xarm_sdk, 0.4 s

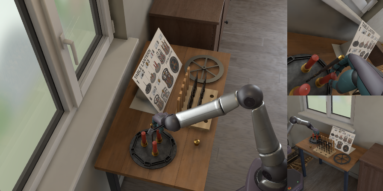R 610 -139 128, 3 -5 -100, 68 -73 6, 13, tips 15 30 125, 25 59 126, 6 58 126, -10 43 56, -22 42 51. Base. Camera 315 852 1631, 22 -60 -77, -96 -28 -5
arm.set_servo_cartesian([610.1, -139.1, 128.4, 176.8, 1.0, 43.1])
arm.set_gripper_position(119)
arm.move_thumb(15.1, 30.3, 124.9)
arm.move_index(24.9, 59.1, 126.3)
arm.move_middle(6.4, 58.3, 125.7)
arm.move_ring(-10.0, 43.0, 55.7)
arm.move_little(-21.8, 41.6, 50.8)
base.move(0.0, 0.0, 0.0)

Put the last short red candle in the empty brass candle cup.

arm.set_servo_cartesian([611.1, -142.7, 124.7, 178.3, -0.1, 43.1])
arm.set_gripper_position(0)
arm.move_thumb(18.6, 45.6, 120.9)
arm.move_index(21.8, 45.4, 121.2)
arm.move_middle(6.3, 55.3, 123.9)
arm.move_ring(-10.1, 43.3, 55.5)
arm.move_little(-21.4, 41.6, 50.7)
base.move(-0.1, 0.1, 0.0)
